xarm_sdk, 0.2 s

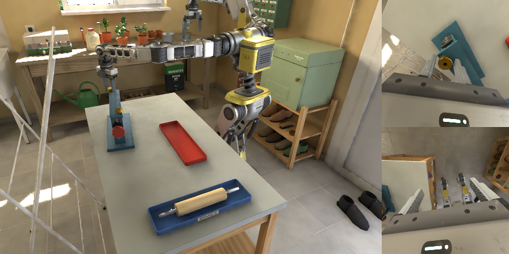R 436 31 412, 0 0 -100, 0 -100 0, 110. L 351 689 194, 0 0 -100, -95 -30 0, 42. Base. Camera -916 1178 720, 66 -55 -51, -64 -77 0
right.set_servo_cartesian([436.1, 31.3, 412.2, -180.0, -0.1, 0.0])
right.set_gripper_position(850)
left.set_servo_cartesian([350.9, 688.9, 194.1, 179.9, -0.1, -72.4])
left.set_gripper_position(323)
base.move(0.0, 0.0, 0.0)

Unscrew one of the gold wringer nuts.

right.set_servo_cartesian([436.2, 31.4, 412.4, -180.0, -0.1, -0.1])
left.set_servo_cartesian([350.9, 688.8, 195.1, 179.9, -0.1, -99.9])
